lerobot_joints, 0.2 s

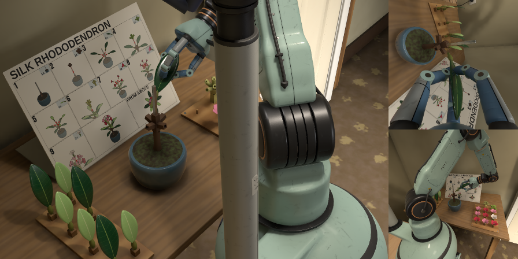R joints 39 35 106 47 86 -112, 381 -92 239, 4 87 -49, 69 33 65, 0, tips 0 -6 145, 9 6 145, -5 3 146. Torso joints 309. Base. Camera -371 667 1016, 49 -56 -66, -75 -66 0
{"j1.pos": 39.1, "j2.pos": 35.1, "j3.pos": 106.0, "j4.pos": 47.0, "j5.pos": 86.0, "j6.pos": -112.3, "grip.pos": 0, "thumb_x.pos": 0.0, "thumb_y.pos": -5.8, "thumb_z.pos": 145.3, "index_x.pos": 9.3, "index_y.pos": 5.7, "index_z.pos": 145.4, "middle_x.pos": -5.2, "middle_y.pos": 3.0, "middle_z.pos": 145.6, "t1.pos": 309.0, "forward.pos": 0.0, "left.pos": 0.0, "turn_left.pos": 0.0}

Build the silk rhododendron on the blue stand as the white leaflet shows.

{"j1.pos": 46.6, "j2.pos": 43.9, "j3.pos": 103.4, "j4.pos": 49.6, "j5.pos": 92.9, "j6.pos": -109.8, "grip.pos": 18, "thumb_x.pos": 0.0, "thumb_y.pos": 16.5, "thumb_z.pos": 130.4, "index_x.pos": -19.3, "index_y.pos": -10.6, "index_z.pos": 122.3, "middle_x.pos": 22.6, "middle_y.pos": -13.4, "middle_z.pos": 120.7, "t1.pos": 309.0, "forward.pos": -0.1, "left.pos": -0.1, "turn_left.pos": 0.0}
